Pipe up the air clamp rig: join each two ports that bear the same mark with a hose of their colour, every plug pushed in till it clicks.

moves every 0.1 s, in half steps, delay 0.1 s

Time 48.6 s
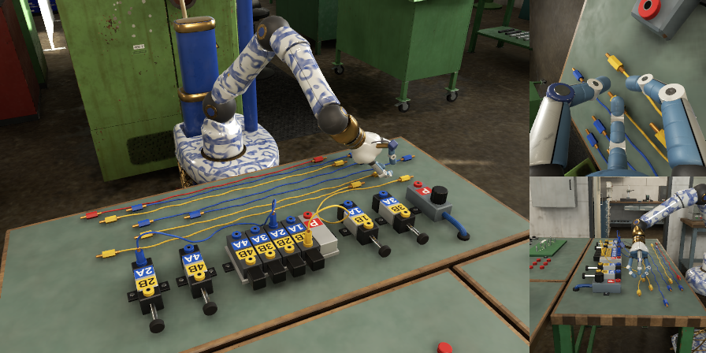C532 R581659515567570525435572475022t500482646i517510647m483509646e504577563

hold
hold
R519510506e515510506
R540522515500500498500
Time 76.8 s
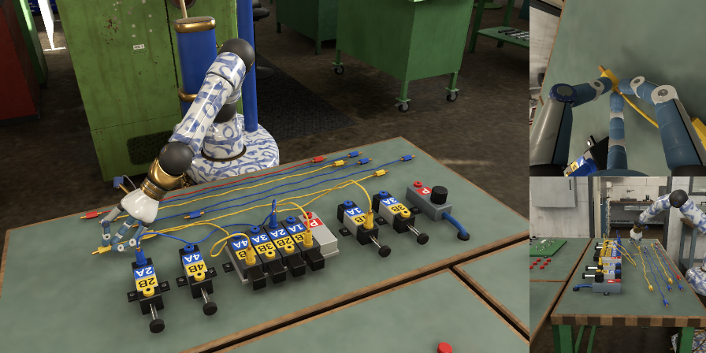C532 R406666449438571467564570531009t500483647i510504645m490504645e479584534

R515432487493524468500
R524430483492526463500e458482511
R534432479491526461500
R541434475491526459500
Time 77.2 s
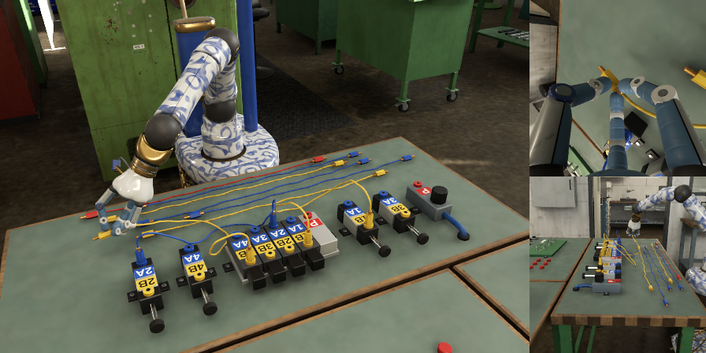C532 R410654447449581471581556518009t500483646i510504645m490504645e469578538

R546438472491524459500
R550444469491526459500
R553448467493526461500
R555454466493526461500
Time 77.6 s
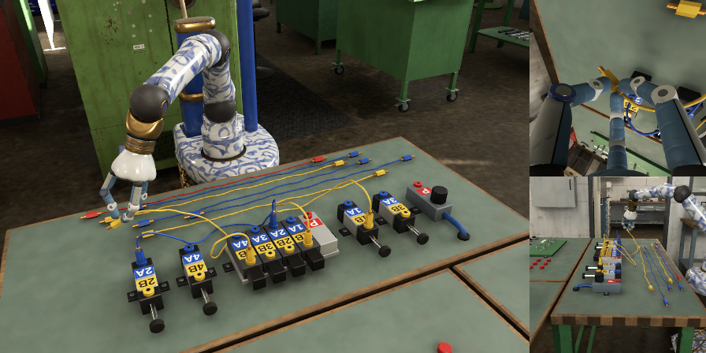C532 R422639440472592473596527495009t500483646i510504645m490504645e463578536

R558460464491526459500
R560466463491526459500
R560474463491526461500
R560482463491526461500
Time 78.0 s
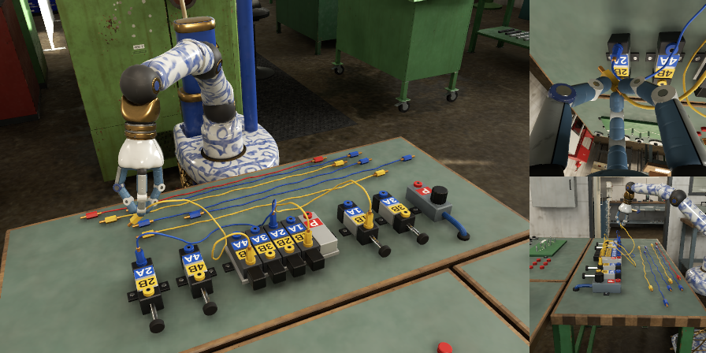C532 R435631433494596471597499476009t500483646i510504645m490504645e458584530

R558490464491528459500
R555500466491528459500
R553506467489526458500
R550516471489526458500
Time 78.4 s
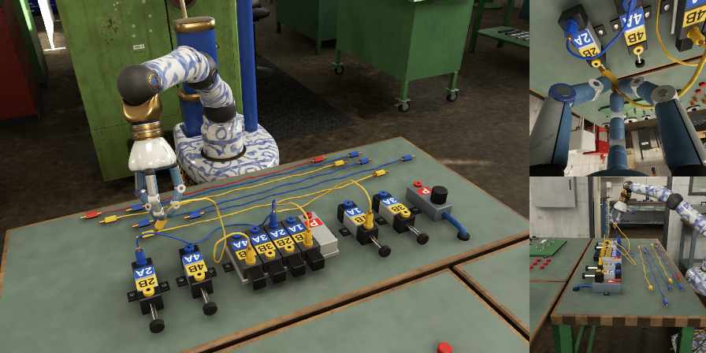C532 R448629426515592464586470458009t500483646i510504645m490504645e454589526

R543524473491526461500
R538536478491526461500
R531544482491526461500
R522548487492524463500
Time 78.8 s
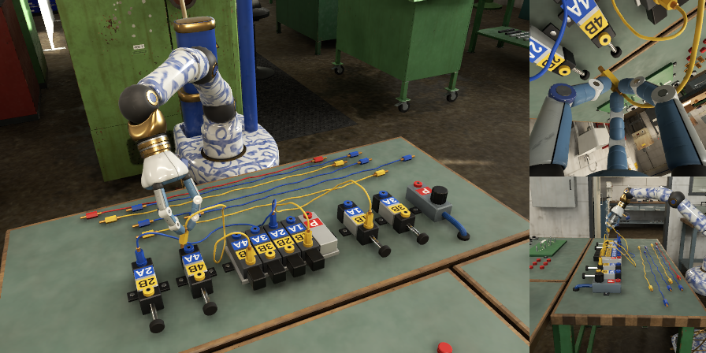C532 R457634420533583454564445447009t500483646i510504645m490504645e454586528

R514548491493520470500
R507542496494514480500e501492506
R502534500496508489500
R502528500499504496500
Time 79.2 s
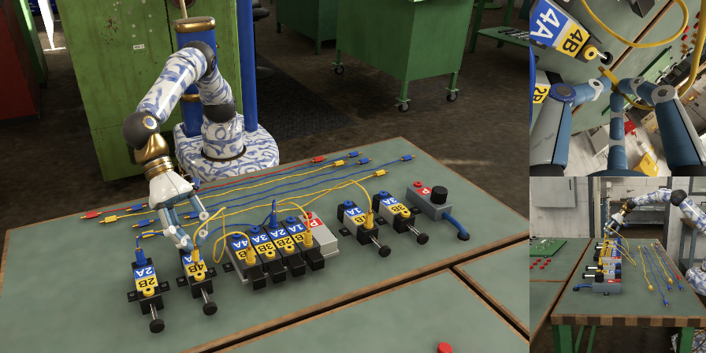C532 R460643418541573446545432442009t500483646i510504645m490504645e454584530

R500520500500502498500
R500510500
R500504500
hold
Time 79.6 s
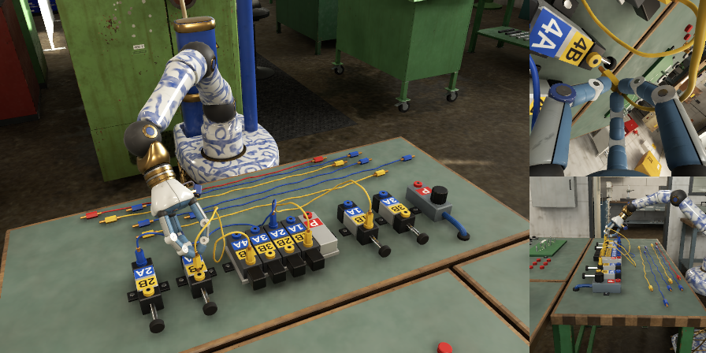C532 R460646418542573445543431442009t500483646i510504645m490504645e453584530

hold
R501502506504500501500
R500506510506500499500
R501508506506500499500
R500510498
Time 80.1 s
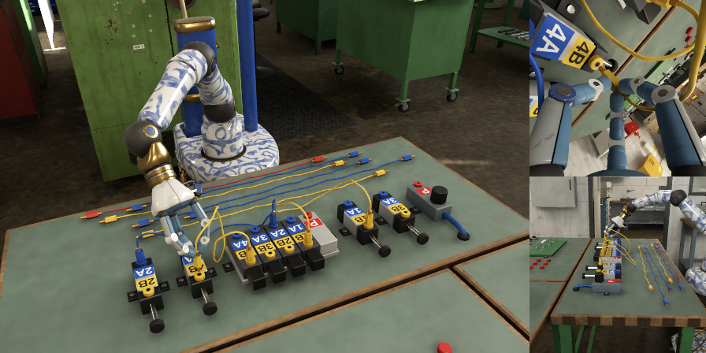C532 R461647419542574447543433440009t500483646i510504645m490504645e454584530

R501510494
R499510494
R499508496
R500508498
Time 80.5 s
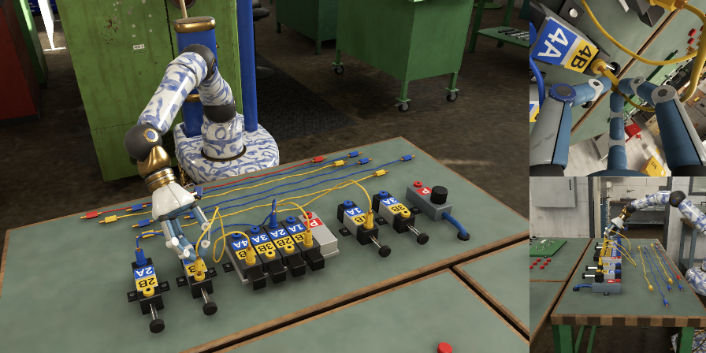C532 R461649419542575448543434439009t500483646i510504645m490504645e454586529

hold
hold
hold
R500510502
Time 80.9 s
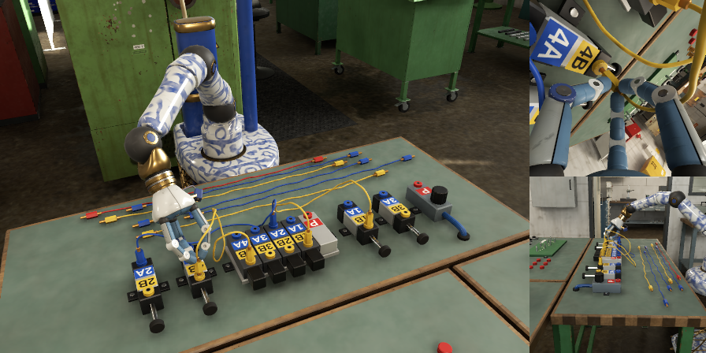C532 R461650418542575448543434439010t500483646i510505645m490505645e453586528

R499518504
R497524503
R497526503
R497528503m508496496
